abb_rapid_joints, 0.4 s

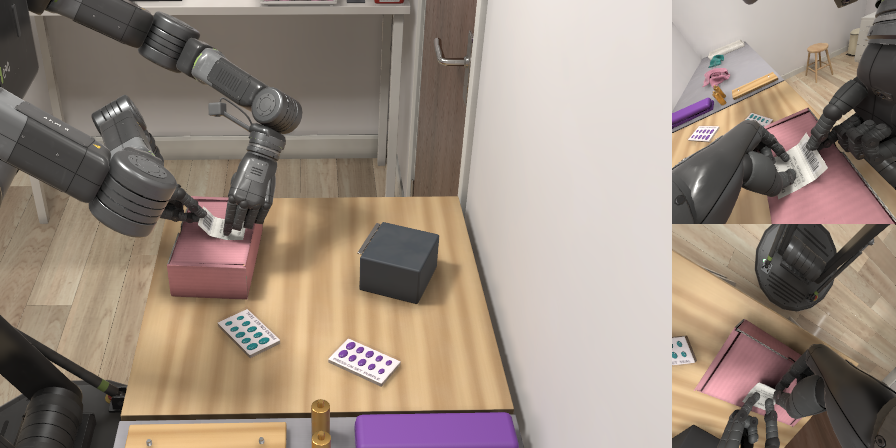R joints 62 14 -104 115 33 -88 -62, 337 6 101, 86 -5 -50, -49 18 -85, 0, tips 15 38 124, 17 48 125, 6 45 62, -10 43 56, -22 42 51. L joints 54 18 -71 70 95 -74 -48, 394 -1 85, -34 5 -94, 10 100 2, 4, tips 15 -33 125, 15 -60 125, 6 -44 74, -10 -40 66, -21 -39 59. Torso joints 387. Base. Camera 533 -1338 1000, 3 82 -57, 100 -4 1
T_ROB_R: MoveAbsJ [61.8,13.6,-104.3,115.3,32.6,-87.6,-62.4], vmax, fine, tool0;
T_ROB_R: g_MoveTo 0.0;
T_ROB_R: Set_thumb [15.3,37.5,123.8];
T_ROB_R: Set_index [17.1,48.4,124.6];
T_ROB_R: Set_middle [6.4,45.2,62.5];
T_ROB_R: Set_ring [-10.3,43.1,56.0];
T_ROB_R: Set_little [-22.1,42.1,51.1];
T_ROB_L: MoveAbsJ [54.0,17.7,-70.7,70.2,95.4,-74.2,-48.1], vmax, fine, tool0;
T_ROB_L: g_MoveTo 4.2;
T_ROB_L: Set_thumb [15.2,-32.9,124.6];
T_ROB_L: Set_index [15.5,-60.5,125.4];
T_ROB_L: Set_middle [6.3,-43.8,74.1];
T_ROB_L: Set_ring [-9.8,-40.3,66.0];
T_ROB_L: Set_little [-21.4,-39.1,59.4];
Set_torso [386.9];
Set_base [0.0,0.0,0.0];

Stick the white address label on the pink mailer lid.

T_ROB_R: MoveAbsJ [61.8,13.5,-104.3,115.2,32.6,-87.5,-62.4], vmax, fine, tool0;
T_ROB_R: Set_thumb [15.4,33.7,123.7];
T_ROB_R: Set_index [16.7,52.1,124.6];
T_ROB_R: Set_middle [6.4,45.2,62.4];
T_ROB_R: Set_ring [-10.6,42.6,55.5];
T_ROB_R: Set_little [-21.5,41.4,51.3];
T_ROB_L: MoveAbsJ [53.5,17.7,-70.8,69.9,95.3,-74.0,-48.5], vmax, fine, tool0;
T_ROB_L: g_MoveTo 8.1;
T_ROB_L: Set_thumb [14.3,-31.6,124.8];
T_ROB_L: Set_index [13.5,-65.4,126.4];
T_ROB_L: Set_middle [6.3,-43.7,73.6];
T_ROB_L: Set_ring [-9.8,-40.4,65.8];
T_ROB_L: Set_little [-21.2,-39.1,59.4];
